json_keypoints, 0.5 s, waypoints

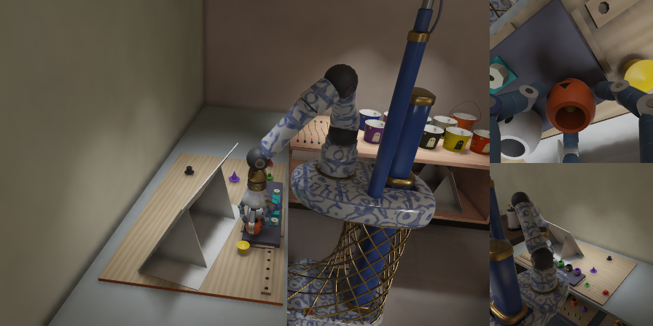R 352 297 64, -1 0 -100, 89 45 -1, 57, tips 0 -36 146, 31 18 146, -32 18 146. Base. Camera 309 1219 787, 8 -88 -47, -99 -12 6
{"arm": {"points": [352.8, 297.0, 184.1, 317.2, 279.6, 64.5, 385.9, 314.1, 63.8], "thumb": [0.0, -36.5, 146.2], "index": [31.5, 18.3, 146.3], "middle": [-31.9, 17.7, 146.3]}, "base": [0.0, 0.0, 0.000]}

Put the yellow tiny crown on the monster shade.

{"arm": {"points": [362.9, 335.5, 223.6, 329.2, 318.5, 103.6, 397.0, 351.8, 103.6], "thumb": [0.0, -37.1, 146.2], "index": [30.2, 17.9, 146.3], "middle": [-30.6, 17.7, 146.4]}, "base": [0.1, 0.0, 0.000]}
